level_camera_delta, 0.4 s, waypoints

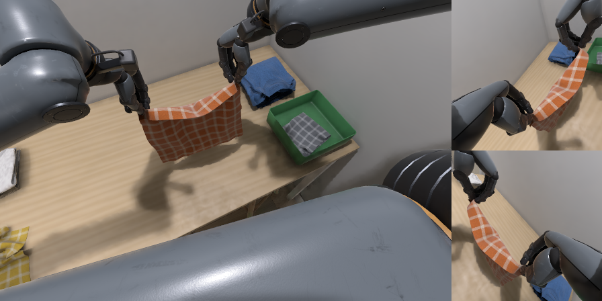R 24 350 373, 8 98 -18, -67 18 72, 0, tips 17 42 121, 24 57 124, 6 54 123, -13 51 121. L -182 352 284, 9 98 -19, 5 -20 -98, 0, tips 16 -44 121, 24 -57 124, 6 -56 124, -13 -52 121. Base. Camera 662, 0 89 46, 100 0 0

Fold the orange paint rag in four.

R502522502t503519491i499485494m500495498r500500500 L497515500t503482492i499515494m500505498r500499500 B500500500
